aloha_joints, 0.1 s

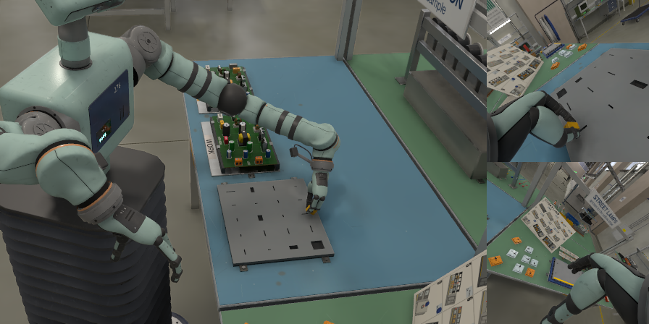R joints 54 131 -42 118 133 -62 32, 367 -434 422, 0 0 -100, 100 0 0, 81, tips 13 -10 103, 18 89 104, 3 90 105. L joints 47 32 -29 47 111 -86 -36, 546 224 22, -20 -9 -98, -43 90 0, 2, tips 12 -27 104, 15 -45 105, 6 -38 52. Torso joints 311. Base. Camera 635 -942 1040, -19 78 -60, 96 27 4
[0.826, 0.561, -0.508, 0.817, 1.930, -1.493, -0.630, 0.03, 0.012, -0.027, 0.104, 0.015, -0.045, 0.105, 0.006, -0.038, 0.052, 0.946, 2.294, -0.733, 2.064, 2.319, -1.081, 0.561, 1.00, 0.013, -0.010, 0.103, 0.018, 0.089, 0.104, 0.003, 0.090, 0.105, 0.311, 0.000, 0.000, 0.000]

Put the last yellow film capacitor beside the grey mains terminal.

[0.836, 0.560, -0.507, 0.806, 1.943, -1.511, -0.619, 0.00, 0.019, -0.053, 0.092, 0.018, -0.024, 0.093, 0.006, -0.038, 0.052, 0.948, 2.296, -0.737, 2.065, 2.320, -1.078, 0.557, 1.00, 0.013, -0.010, 0.103, 0.018, 0.089, 0.104, 0.003, 0.090, 0.105, 0.311, 0.000, 0.000, 0.000]
